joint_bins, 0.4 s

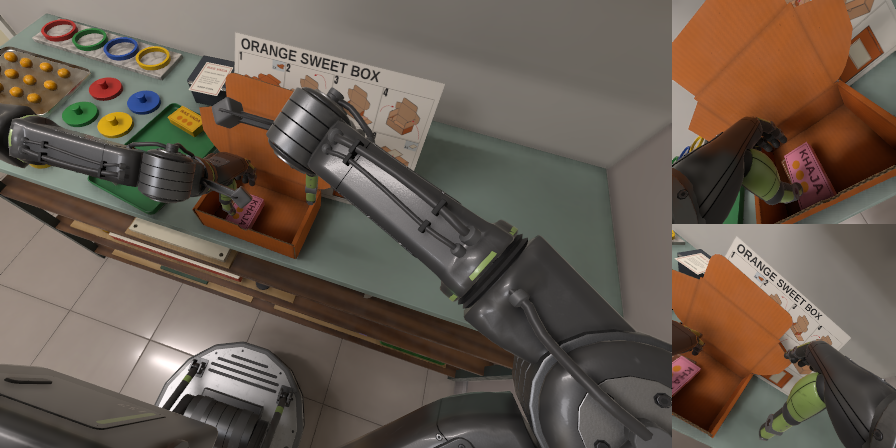R joints 134 43 -117 111 86 -67 69, 495 -163 1088, 1 1 -100, 100 -1 1, 96, tips 15 -13 123, 21 105 124, 4 107 125, -12 107 122, -28 101 104. L joints 93 23 -95 110 54 -82 88, 485 11 938, 1 -1 -100, -100 6 -1, 64, tips 15 -7 124, 21 -86 125, 4 -87 125, -13 -87 122, -27 -89 109. Torso joints 382. Base. Camera 184 -249 1510, 46 7 -89, 28 -96 6

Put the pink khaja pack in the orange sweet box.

128 128 128 128 128 128 128 255 128 128 128 128 128 128 128 128 128 128 128 128 128 128 128 131 127 131 124 132 128 123 171 128 128 128 128 128 128 128 128 128 128 128 128 128 128 128 128 128 128 128
